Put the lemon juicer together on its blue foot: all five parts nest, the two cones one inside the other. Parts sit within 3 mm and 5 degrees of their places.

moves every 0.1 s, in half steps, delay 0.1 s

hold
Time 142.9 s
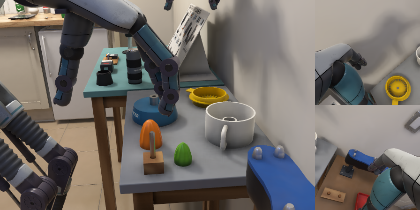C524 R485538339500600501599500486119t521486652i530630654m506630655e379405359 L525524493499600500401499513119t522514652i530370654m506370654e490495609

hold
Ri501500500m501500500
Ri503500500m502500500
Rm503500500
Ri503501500
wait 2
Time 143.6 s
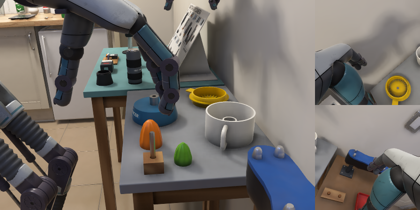C524 R485538339500600501599500486119t521486652i534630654m509630655e379405359 L525524493500600500401499513119t522514652i530370654m506370654e490495609

hold
R501502502i500497501
R503510516500494500500t500503501i500494501m500496500
R507520534500484500500t500507501i500491501m500493500
R511534558500476500500t500510501i500490500m500490500
R515542571500470500500t500511501i500490500m500489500
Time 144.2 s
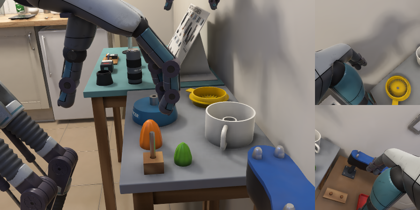C524 R486541344500600500600500494112t521491653i534622655m509625654e380408356 L525524494500600500401500513119t522514652i530370654m506370654e490495609

R517548581500466500500t500510500i500490500m500489500
R517548581500464500500t500511500i500489500m500489500
R517550581502464499500t500511500i500489500m500489500
R517550581502464499500t500511500i500489500m500489500
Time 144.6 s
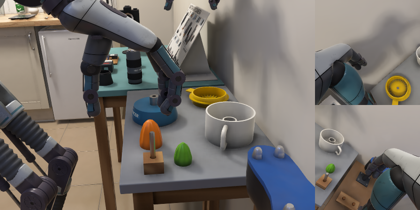C524 R489551360499600499598501518085t522505653i534609655m509611654e386416349 L525524494500600500401500513119t522514652i530370654m506370654e490495609

R515552582502464499500t500511500i500489500m500489500
R515552582502464499500t500510500i500489500m500489500
R516554579502464499500t500509500i500489500m500489500
R515552571501468497500t500509500i500489500m500489500
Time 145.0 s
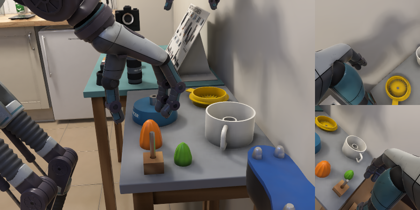C524 R492561377499600500591501542058t521517653i534595655m509598655e396426343 L525524493500600500401500513119t522514652i530370654m506370654e490495609

R510544549501476497500t500509500i500489500m500489500e535550473
R508532529502486499500t500510500i500489500m500489500e520540478
R504518511502494499500t500510500i500494500m500490500e508526485
Rt500511500i500496500m500495500e499514492
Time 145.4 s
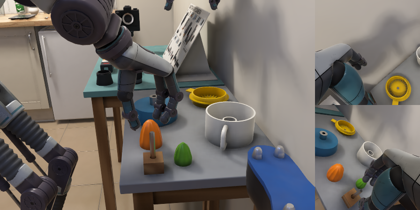C524 R494570386500600500583500555034t521528654i534581655m509584655e402433339 L525524493500600500401499513119t522514652i530370654m506370654e490495609

Rt500502499i500497499m500498499
R498500501500500500500t501512497i499492498m500493498
R498502501t500501500i500499500m500499500
R498514501t500504500i500499500m500499500
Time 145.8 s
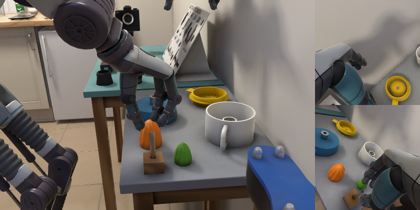C524 R494570386500600500583500556017t522538652i533575654m509577653e402433339 L525524493500600500401500513119t522514652i530370654m506370654e490495609

R498526501t501511498i499496499m500496499
R497538499t500499500i500502500m500501500
R497540499m500502501
R500536500i501505501
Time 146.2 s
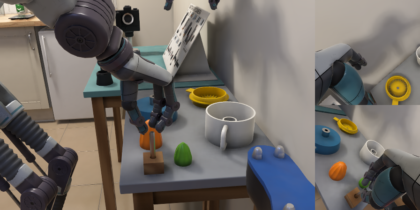C524 R493577386500600500583500556016t522541652i533577654m509577654e406437338 L525524493500600500401500513119t522514652i530370654m506370654e490495609

R501528502
R500516500
hold
R500500500
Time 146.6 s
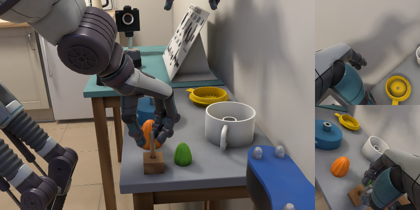C524 R493581386500600500583500556021t522537653i534578654m509579655e408440337 L525524493500600500401500513119t522514652i530370654m506370654e490495609

hold
Rt500500501i500499500m500498500
Rt500504500i500496500m500495500
R502502499t500504500
Rt500505500i500496500m500495500
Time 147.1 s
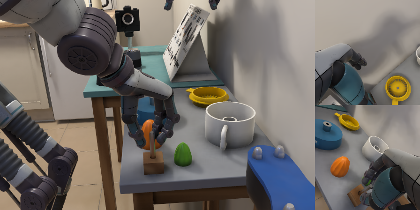C524 R493581387500600500583500556017t522539653i534576654m509576655e408440337 L525524493499600500401499513119t522514652i530370654m506370654e490495609

R500502500t500504500i500496500m500495500
Rt500503500i500496500m500495500
Rt500504500i500495500m500495500
Rt499504500i500495500m500495500
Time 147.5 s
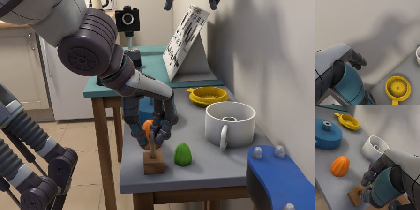C524 R493581387500600500583500556006t522544653i534571655m509569655e408440337 L525524493499600500401499513119t522514652i530370654m506370654e490495609

Rt499504500i500495500m500495500
Rt500504500i500495500
R500496500t500501499i500499499m500499499
R500478500t501505498i499499499m500498498
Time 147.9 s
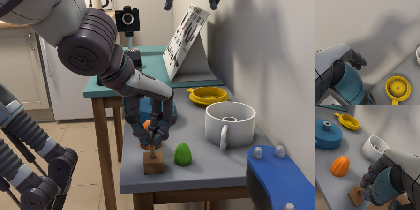C524 R493581387500600500583500556000t521547654i534566655m509566655e408440337 L525524493500600500401499513119t522514652i530370654m506370654e490495609

R500452500t501508497i499498498m500497497
R499424504499496498500t500506498i499498499m500498498
R498408513500490500500m500498499e443466506
R499422536500478500500i499497499
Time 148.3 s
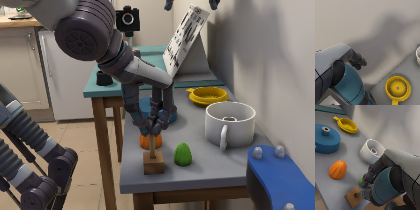C524 R493570387501600500582499557000t522548652i534567654m509566654e400433339 L525524493499600500401499513119t522514652i530370654m506370654e490495609

R501448561501468502500t500506498m500497499
R503472579501462502500t501507498i499496499m500496499
R505482585500462500500
R502488588500462500500e541524497
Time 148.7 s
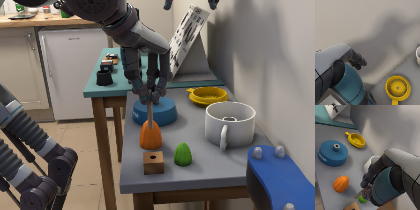C524 R493559400501600500567500574000t522548652i534567654m509565654e401434338 L525524493500600500401500513119t522514652i530370654m506370654e490495609

R501490590501462502500t500507498e547528495
R500492589501460502500e554528499
R500496589502460499500
R503498590502462499500
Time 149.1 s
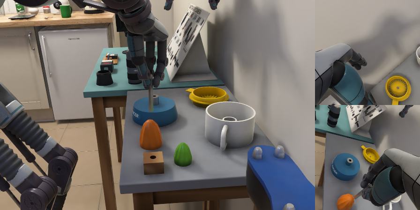C524 R493557418500600499544501590000t522548652i534567654m509565654e412438339 L525524493500600500401500513119t522514652i530370654m506370654e490495609

R501502590503462501500
R501502590503462501500
R501506590503462501500
R502508588502462499500e580526530
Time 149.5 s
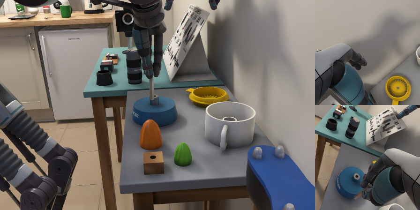C524 R493557438500600499515501599000t522548652i534567654m509565654e428440345 L525524493500600500401499513119t522514652i530370654m506370654e490495609

R502512582502464499500e575530530
R501516561502472499500
R500518538502482499500
R499512517
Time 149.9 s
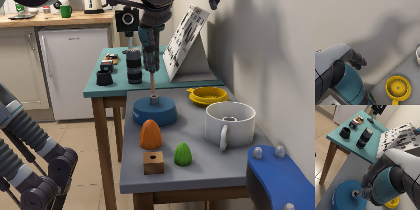C524 R494560451501600499496501600000t522548652i534567654m509565654e441445351 L525524494499600500401499513119t522514652i530370654m506370654e490495609

hold
hold
hold
R502506499507492502500
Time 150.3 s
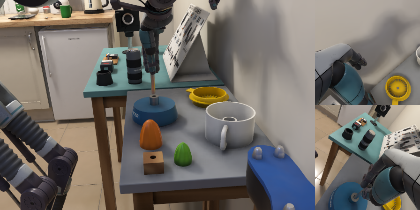C524 R494561452501600500494500600000t522548652i534567654m509565654e441445351 L525524493500600500401500513119t522514652i530370654m506370654e490495609

R506510498512486504500
R505516496511488503500
R503518497
R500522500
